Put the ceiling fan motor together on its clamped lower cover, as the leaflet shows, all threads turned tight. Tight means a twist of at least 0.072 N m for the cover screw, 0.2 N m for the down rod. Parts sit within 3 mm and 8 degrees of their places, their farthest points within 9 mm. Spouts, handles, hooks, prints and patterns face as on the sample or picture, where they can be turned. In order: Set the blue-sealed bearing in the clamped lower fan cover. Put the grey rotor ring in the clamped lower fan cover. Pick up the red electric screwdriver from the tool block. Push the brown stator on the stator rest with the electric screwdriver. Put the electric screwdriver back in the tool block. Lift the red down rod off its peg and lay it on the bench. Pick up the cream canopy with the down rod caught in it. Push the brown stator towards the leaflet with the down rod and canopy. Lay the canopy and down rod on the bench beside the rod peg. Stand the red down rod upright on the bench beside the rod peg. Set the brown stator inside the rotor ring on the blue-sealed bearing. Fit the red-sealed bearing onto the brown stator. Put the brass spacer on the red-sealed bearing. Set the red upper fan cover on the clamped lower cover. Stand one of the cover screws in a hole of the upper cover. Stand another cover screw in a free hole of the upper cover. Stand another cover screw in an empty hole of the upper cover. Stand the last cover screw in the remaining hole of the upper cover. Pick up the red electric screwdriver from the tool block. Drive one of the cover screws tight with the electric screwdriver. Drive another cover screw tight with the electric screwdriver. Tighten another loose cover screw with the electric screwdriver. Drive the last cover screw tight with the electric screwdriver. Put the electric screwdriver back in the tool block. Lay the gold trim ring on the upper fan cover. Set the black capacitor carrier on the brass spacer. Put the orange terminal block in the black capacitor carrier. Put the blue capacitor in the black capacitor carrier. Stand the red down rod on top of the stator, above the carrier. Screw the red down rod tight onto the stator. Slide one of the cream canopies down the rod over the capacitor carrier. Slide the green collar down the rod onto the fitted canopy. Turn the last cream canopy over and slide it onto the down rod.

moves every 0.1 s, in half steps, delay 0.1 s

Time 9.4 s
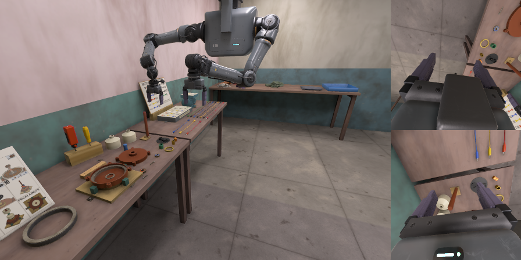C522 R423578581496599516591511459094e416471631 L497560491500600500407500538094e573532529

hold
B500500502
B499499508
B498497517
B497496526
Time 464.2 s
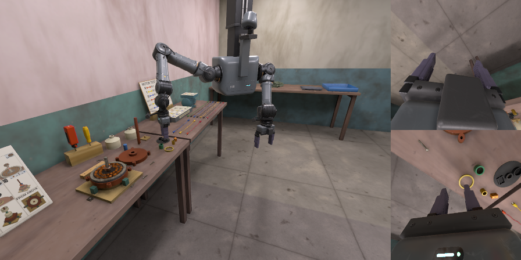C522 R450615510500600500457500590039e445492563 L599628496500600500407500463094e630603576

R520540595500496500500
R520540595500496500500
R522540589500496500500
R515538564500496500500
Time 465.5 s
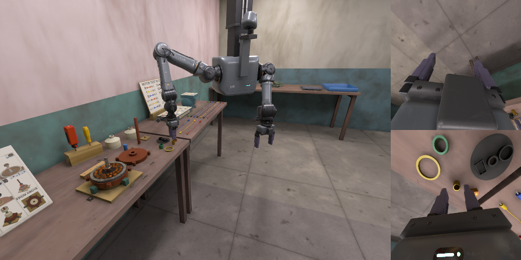C522 R456629536500600500454500589039e444492566 L599628496500600500407500463094e630603576

R501520504
R501530504
R499536502503500499500
R499532502
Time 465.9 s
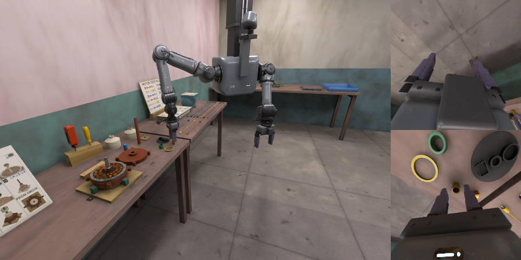C522 R456636536500600500453500589039e443497564 L599628496500600500407500463094e630603576

R500524500
R500514500
hold
hold
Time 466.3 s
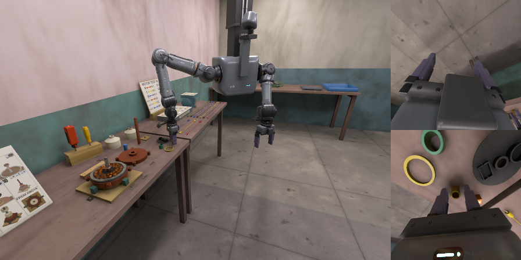C522 R456639536500600501453499589039e442500563 L599628496500600500407500463094e630603576

R500498500500500500461
hold
hold
hold
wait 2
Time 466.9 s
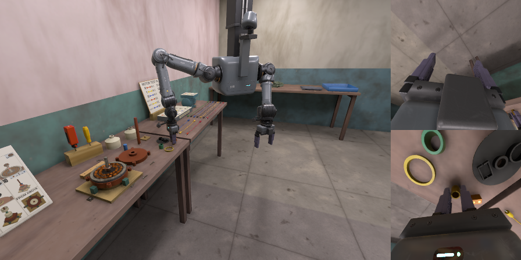C522 R456639536500600501453499589020e442500563 L599628496500600500407500463094e630603576

hold
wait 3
R499488497
R496472492
R483456474
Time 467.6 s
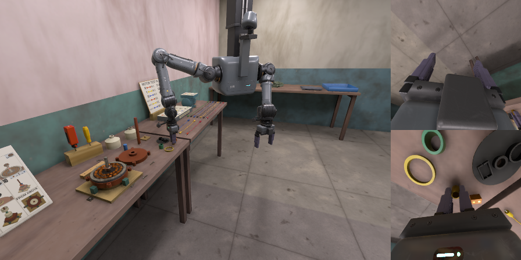C522 R456637536500600501453500589020e442498564 L599628496500600500407500463094e630603576

R471446453500498500500
R462442442
R464446442
R473470458
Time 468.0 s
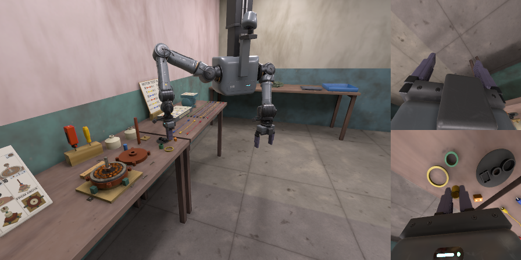C522 R450625526500600501453500588020e445491566 L599628496500600500407500463094e630603576

R484498476
R495508490497500501500
hold
R498500499
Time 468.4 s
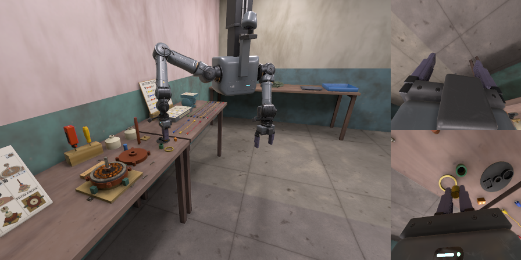C522 R447624521500600500453500588020e445492565 L599628496500600500407500463094e630603576

hold
hold
hold
B499498504
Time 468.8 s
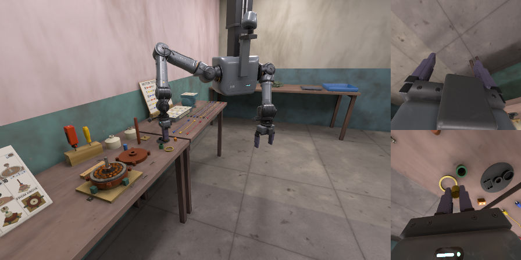C522 R447624521500600500453500588020e445492565 L599628496500600500407500463094e630603576

B497491514
B493482529
B490473543
B488465555
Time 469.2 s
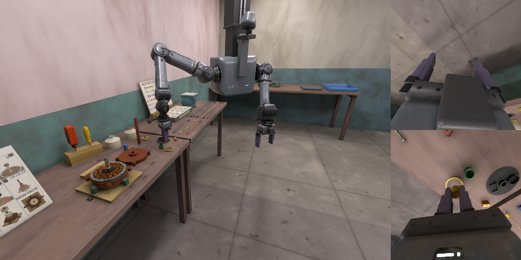C522 R447624511500600500446500584020e441492555 L601628499500600500410500456094e625603580

B486459563
B485456568
R498498499 B486456570
B486457569
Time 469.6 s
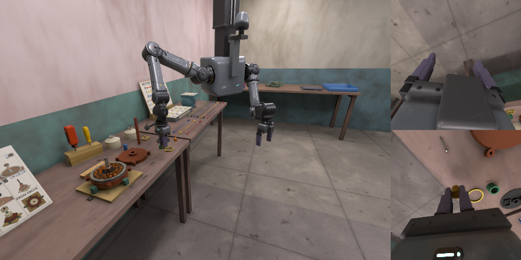C522 R449624487500600500430500571020e435492528 L603628506500600500421500438094e610603591

B487460564
B488465556
B490473544
B494482530
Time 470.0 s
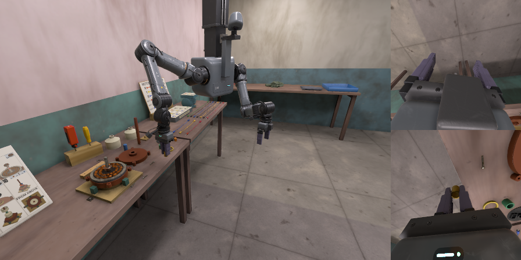C522 R456623466500600500418500558020e435492505 L604628512500600499433500426094e596603597

B499492515
hold
hold
hold
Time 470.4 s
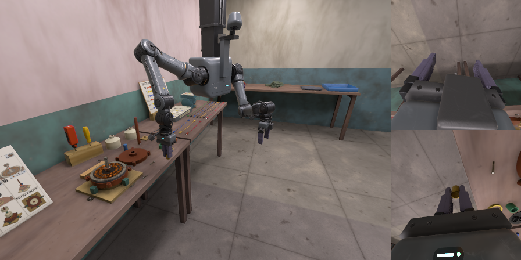C522 R459624463500600500417500556020e436492501 L605628513500600500435500424094e595603598

hold
hold
hold
hold
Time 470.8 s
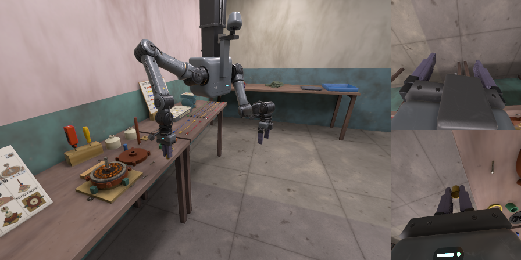C522 R458624463500600500417500556020e436492501 L605628513500600500435500424094e595603598

hold
R496498499
R483492493500506500500
R465484485500510500500
R441474473500516500500
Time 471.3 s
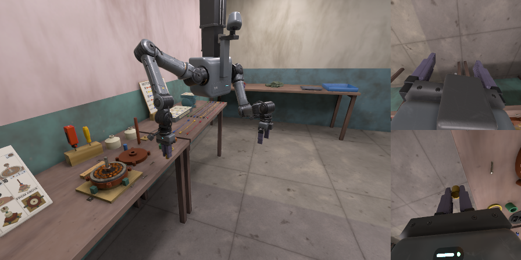C522 R456622462500600500419500558020e436491502 L605628513500600500435500424094e595603598

R425468466500520500500
R417464463500522500500
R417464465500522500500
R417464463500520500500
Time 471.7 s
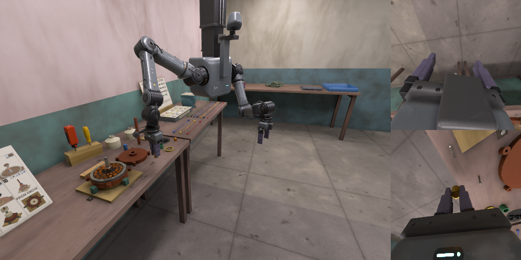C522 R439615455500600500428500570020e435488506 L605628513500600500435500424094e595603598

R417464463500520500500
R417464463499522502500
R417464463499522502500
R417466465500520500500
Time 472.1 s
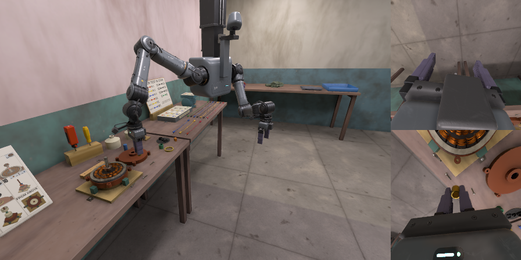C522 R421607447500600500441500580020e435488506 L605628513500600500435500424094e595603598

R417464465500520500500
R417464463500522500500
R419466464499522502500
R423474465499522502500
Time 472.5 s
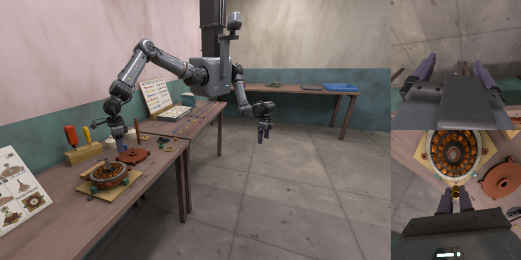C522 R402599439500600500455500589020e435494501 L605628513500600500435500424094e595603598

R430486469500520500500
R459502483500512500500
R487510494499506502500
R498510499
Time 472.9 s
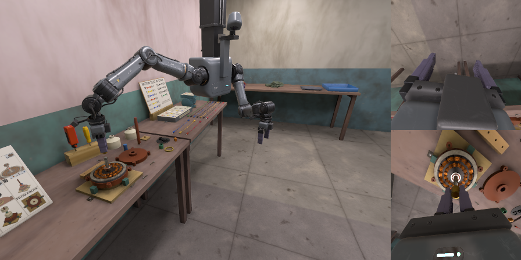C522 R391597434500600500465500594020e435501497 L605628513500600500435500424094e595603598

R500506500
hold
hold
hold
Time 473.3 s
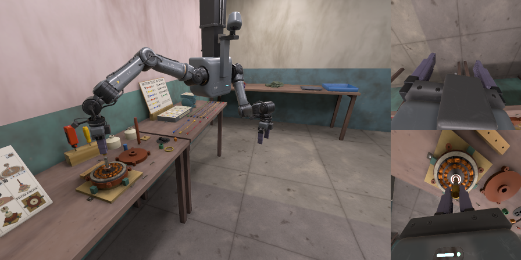C522 R391599434500600500466500594020e435501497 L605628513500600500435500424094e595603598

hold
hold
R500500500
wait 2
R500502500
R500504500
R500508500
R500512500
